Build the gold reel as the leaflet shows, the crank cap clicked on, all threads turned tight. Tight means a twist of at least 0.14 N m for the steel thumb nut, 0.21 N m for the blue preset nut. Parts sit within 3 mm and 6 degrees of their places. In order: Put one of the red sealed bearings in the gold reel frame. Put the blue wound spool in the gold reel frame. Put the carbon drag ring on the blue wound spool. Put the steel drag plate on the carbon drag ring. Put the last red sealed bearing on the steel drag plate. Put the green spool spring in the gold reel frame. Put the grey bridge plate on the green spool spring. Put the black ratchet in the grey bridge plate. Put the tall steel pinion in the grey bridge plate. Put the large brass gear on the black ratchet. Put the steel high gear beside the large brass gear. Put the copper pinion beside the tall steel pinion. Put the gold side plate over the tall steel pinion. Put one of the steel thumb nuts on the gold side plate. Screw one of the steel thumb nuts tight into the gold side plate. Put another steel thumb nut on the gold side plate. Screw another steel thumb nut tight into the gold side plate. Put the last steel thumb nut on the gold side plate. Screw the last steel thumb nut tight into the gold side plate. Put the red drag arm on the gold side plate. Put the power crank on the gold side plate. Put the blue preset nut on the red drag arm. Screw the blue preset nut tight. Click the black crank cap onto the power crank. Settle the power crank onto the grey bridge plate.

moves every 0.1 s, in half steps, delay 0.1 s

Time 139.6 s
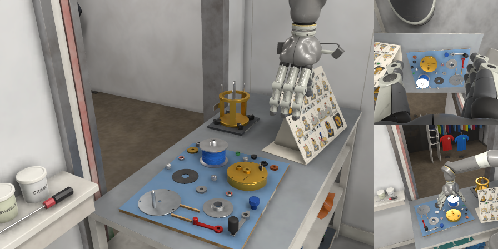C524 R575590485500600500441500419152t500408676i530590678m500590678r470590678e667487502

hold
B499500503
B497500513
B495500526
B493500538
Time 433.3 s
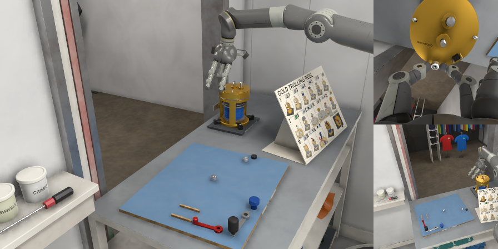C524 R538628651489599509462505407020t500476676i530624658m500520678r470623658e621557579

Rm500499500
Rt500504499i500499501m500497499r500498501
Rt500507498i500494505m500493497r500496504
Rt500509497i500493506m500489496r500493506
Ri500492506r500492506
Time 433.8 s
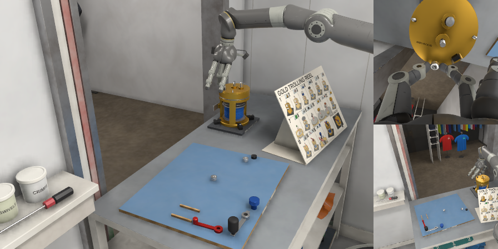C524 R538628650489599509462505407018t500476676i530623659m500517677r470623658e621557579

R502502503499518503500i500492506m500489496r500492506
R502502503496540505500i500492506r500492506
R502502503494564506500i500492505r500492505
R502502503491584508500i500492505r500492505
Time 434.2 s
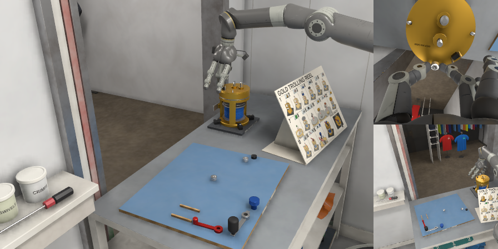C524 R538628651488599510450502414016t500477675i530613667m500517677r470613666e621556579

R501502502491596508500i500492505m500488496r500492505
R501502502490600506500i500492505r500492505
R500502500493582504500i500493504m500487495r500492505
R500504500497542502500
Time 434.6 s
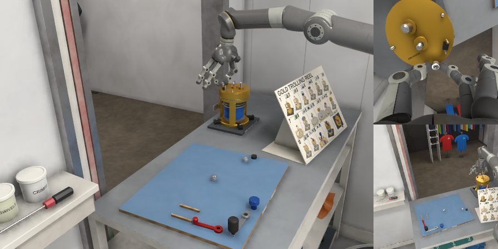C524 R538628651490599511406494466016t500479675i530603673m500519678r470603672e620560579

R500504500498512501500
R500504500
Ri500498501r500500499
Rt500502499i500499500m500492497
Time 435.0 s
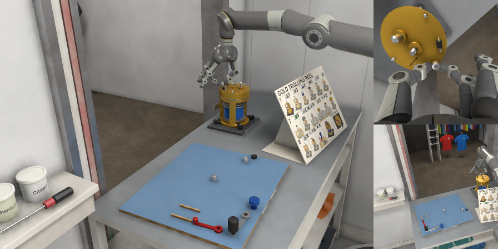C524 R539628651492599511402494484016t500479674i530599675m500519678r470598676e619563579

R500502500498498501500t500501500i500501500m500499500r500501500
R500502500500488500500t500498500m500501500
R500502500501474502500t500497500i500501500m500502500
R498502501503458501500t500496500m500502499
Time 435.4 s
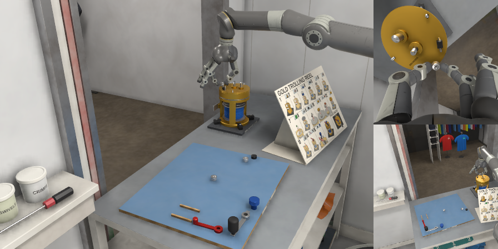C524 R539628651492599510402494480018t500479674i530600675m500520679r470599675e619563579

R498502501506440499500r500499500
R499502503509430495500
R500502500508426493500t500497501m500501500
R498502501508426493500
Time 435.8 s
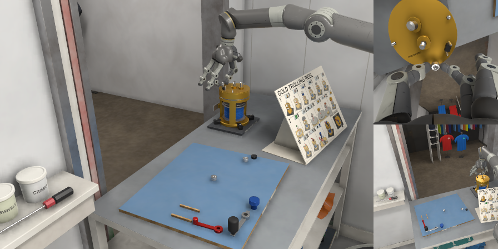C524 R539628651489599510419497441022t500476674i530600675m500522678r470598676e620556579

R501502502508428493500m500501501
R503502501508442493500t500501500
R501502502505472497500t500502500
hold
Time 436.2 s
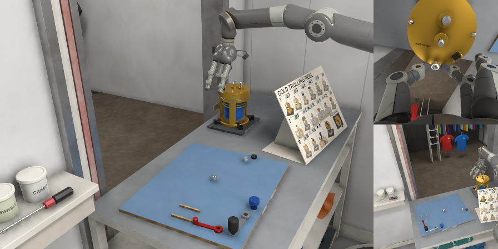C524 R539628651489599510459504409024t500475674i530600675m500522678r470598675e621556579

R500504500500500500500t500502500m500502501
hold
hold
Rt500497502i500525482m500496501r500527482
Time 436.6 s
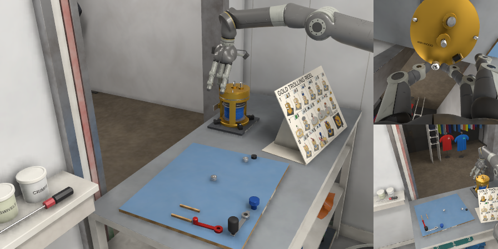C524 R538628651488599510463505407021t500476674i530600675m500521678r470598675e621555579

R501504502t500497501
Rm500496500
Rm500495500
Rt500501500m500497499
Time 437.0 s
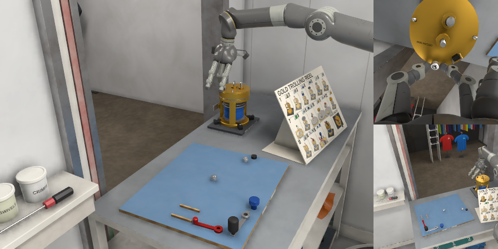C524 R538628650488599510463505407021t500474676i530623658m500518678r470623658e621555579

R502504503t500505499i500497502m500493498r500497503
Rt500508498i500493506m500489496r500493506
Ri500492506m500488496
R502502503500512500500t500507498i500492506m500488496r500492506
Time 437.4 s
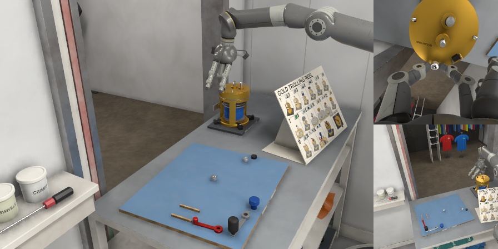C524 R538628650488599510463505407017t500476675i530620661m500517678r470620661e621555579

R502502503497534502500i500492506r500492506
R502502503494558506500i500492505r500492506
R502502503491580508500i500492505r500492505
R502502503489594509500i500492505r500492505
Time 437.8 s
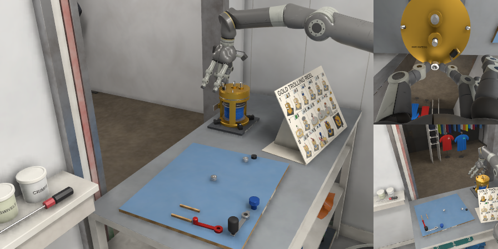C524 R538628650488599510436500423017t500477675i530609668m500517678r470611668e621556579

R501502502490600506500i500492505m500487495r500492504
R501504502491594505500i500492505r500492504
R500504500495558503500t500505499i500492504r500493503
Rm500486494r500493503
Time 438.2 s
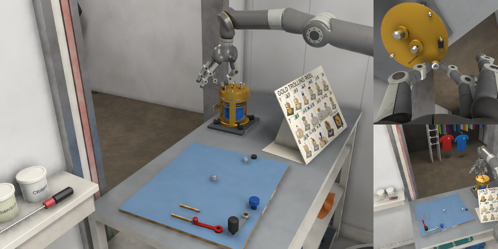C524 R538627651491599511402493480016t500478675i530600674m500518678r470600674e620561579

hold
hold
R501504497500500500500t500503499i500499500m500490496
R501504497500494500500t500501500i500499500m500497499r500501500
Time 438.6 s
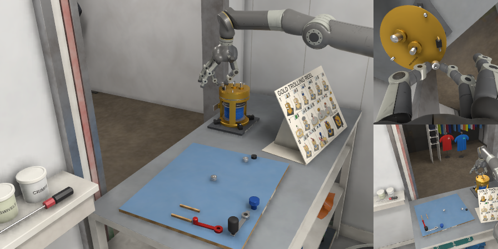C524 R538627651491599511402493483016t500478675i530596676m500518678r470595676e619562579

R501504497500480500500t500499500i500501500m500501500
R500504500500466500500t500497500m500502500
R500504500503448498500t500495500m500502499
R500504500507434496500
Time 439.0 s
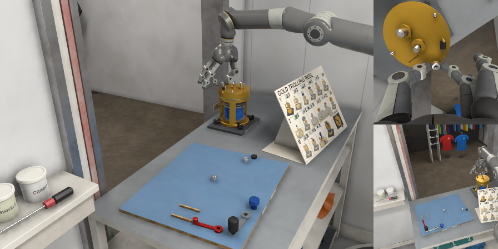C524 R539628651490599510407494464020t500478674i530597676m500521679r470596676e620560579

R500502500509428495500m500501500
R498502501508428493500t500496501
R498502501508428493500
R500502500508432493500t500501500
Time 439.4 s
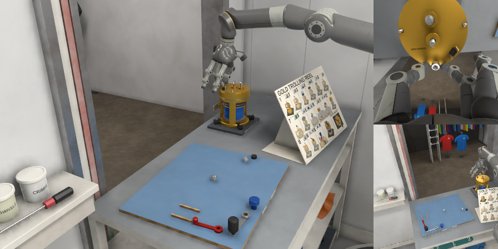C524 R538628651489599510440501420024t500474675i530597676m500521678r470596676e620557579

R503502501504458495500t500503500
R501504502502486499500m500502501
R501504502e494494494
hold
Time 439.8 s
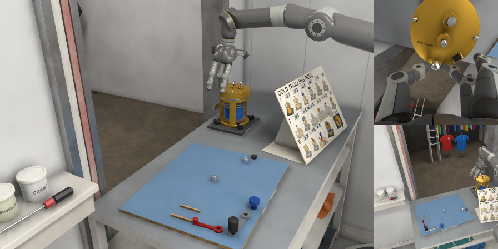C524 R538628651488599510463505407022t500476675i530597676m500522678r470596676e621556579

hold
R500504500m500502501
hold
hold
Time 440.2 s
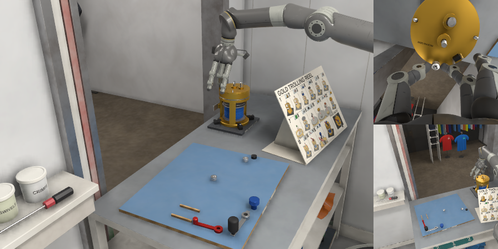C524 R539628651488599510463505407022t500476675i530597676m500522678r470596676e620556579

Rt500501501i500528481m500497501r500528481
Rt500502501m500496500
Rt500503501m500495500
Rt500499501m500498500
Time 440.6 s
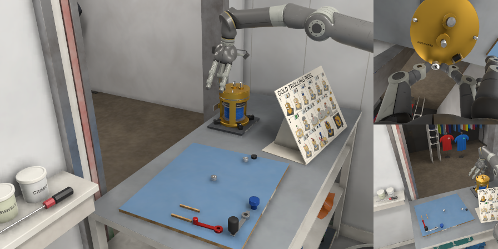C524 R538628651488599510463505407019t500477676i530620661m500520678r470620660e620556579

Rt500502499i500501499m500495498r500502499
Rt500505498i500494505m500491497r500497503
R501504502500506500500t500508497i500493506m500488495r500493506
R501502502497524502500i500492506r500493506
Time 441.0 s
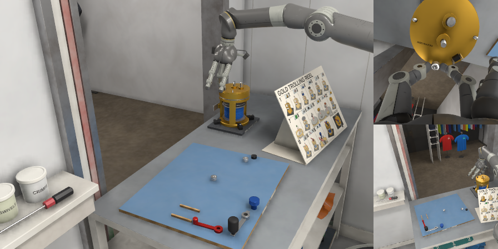C524 R538628651488599510462505408017t500477675i530621660m500518677r470622659e620556578

R500502500495548503500i500492506m500488496r500492506
R500502500492572507500i500492506r500492506
R500502500492588510500i500492505r500492506
R500502500491598508500i500492505r500492505
